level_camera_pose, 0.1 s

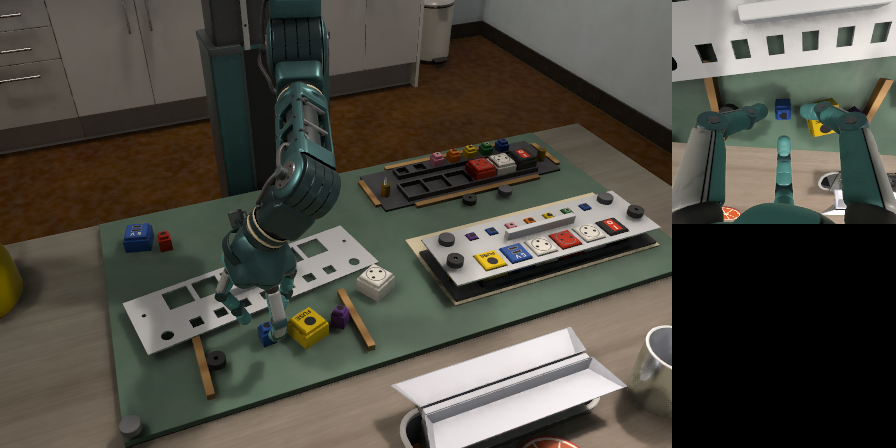R -106 641 617, 1 100 1, 100 -1 -6, 45, tips 0 -31 152, 27 15 153, -27 16 153. Base. Camera 1457, 0 61 79, 100 1 0
R474660404501600501600499494045t500500500i500500500m500500500 B500500500

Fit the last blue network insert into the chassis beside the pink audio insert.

R473660404500600500600500494046t500499499i499500499
